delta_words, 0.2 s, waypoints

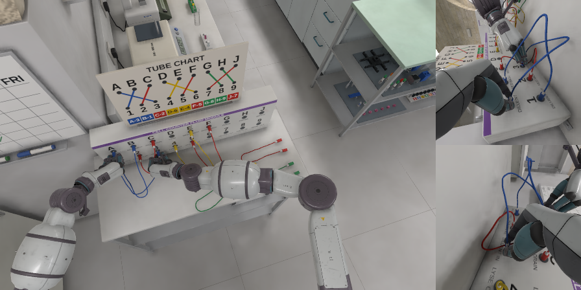R -264 1060 459, -29 49 83, -95 -4 -30, 1, tips 18 41 154, 24 68 156, 9 56 78. L -420 958 412, -22 53 82, -96 6 -29, 0, tips 20 -44 154, 24 -72 156, 9 -55 83. Base. Camera 2002, 0 90 44, 100 0 0

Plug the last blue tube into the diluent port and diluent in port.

R up 1 away 3 tipaway 0 close 1t505511497i502491497m500498504 L down 1t501497499i500502500m500500500
